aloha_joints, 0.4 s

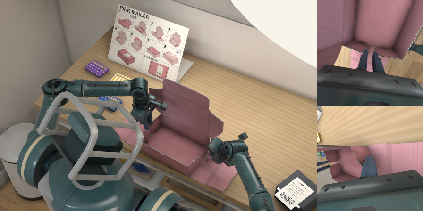R joints 65 54 -75 102 87 -52 44, 509 -150 805, 28 54 -79, 6 -83 -55, 0. L joints 83 35 -86 96 84 -85 -32, 491 124 831, 6 -7 -100, -100 3 -7, 14. Torso joints 290. Base. Camera -535 -647 2340, 55 39 -74, 53 -85 -5
[1.454, 0.610, -1.502, 1.668, 1.458, -1.490, -0.553, 0.13, 1.133, 0.937, -1.305, 1.783, 1.514, -0.910, 0.769, 0.00, 0.290, 0.000, 0.000, 0.000]

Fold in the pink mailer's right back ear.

[1.445, 0.606, -1.509, 1.659, 1.455, -1.484, -0.558, 0.14, 1.230, 0.661, -1.438, 1.830, 0.999, -1.148, 1.242, 0.00, 0.290, 0.000, 0.000, 0.000]
